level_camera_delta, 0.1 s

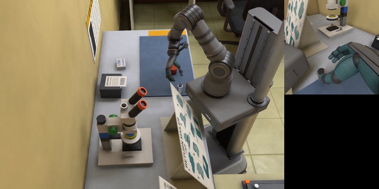R 155 1112 1056, 47 70 -53, -79 7 -61, 42, tips 13 12 104, 18 67 105, 3 67 105. Base. Camera 1225, -2 76 64, 100 3 0

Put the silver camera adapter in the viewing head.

R500509499496504507500t500500500i500500500m500500500 B500500500
